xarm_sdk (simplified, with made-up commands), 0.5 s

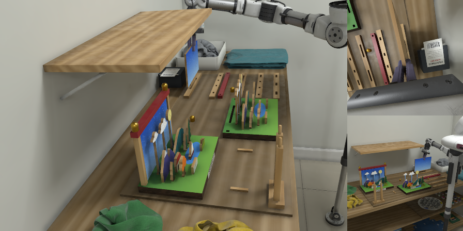R 877 -113 198, 0 27 -96, 100 4 1, 8. Base. Camera 466 1376 635, 30 -84 -45, -95 -29 -9
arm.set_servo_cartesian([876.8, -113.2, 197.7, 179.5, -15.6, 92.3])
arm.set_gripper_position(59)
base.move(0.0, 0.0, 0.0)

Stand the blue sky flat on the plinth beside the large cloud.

arm.set_servo_cartesian([780.5, -114.5, 212.2, 179.5, -15.7, 92.3])
arm.set_gripper_position(0)
